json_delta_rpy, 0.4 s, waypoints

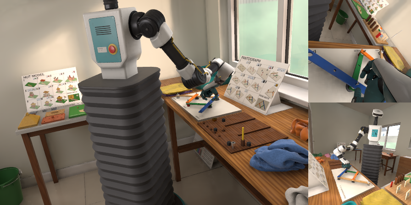R 442 -299 59, 4 1 -100, 12 99 2, 14, tips 17 26 106, 17 67 108, 6 43 74, -10 40 65, -21 39 60. Base. Camera -1045 -725 634, 83 45 -34, 44 -89 -12

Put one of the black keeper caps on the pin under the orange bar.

{"arm": {"position": {"x": 1.3, "y": 0.9, "z": 0.7}, "grip": 0.16, "thumb": {"thumb_x": -0.1, "thumb_y": -0.6, "thumb_z": 0.4}, "index": {"index_x": 0.0, "index_y": 1.0, "index_z": 2.0}, "middle": {"middle_x": 0.0, "middle_y": 0.1, "middle_z": 0.2}, "ring": {"ring_x": 0.0, "ring_y": -0.3, "ring_z": -0.1}, "little": {"little_x": -0.4, "little_y": 0.1, "little_z": -0.4}}}
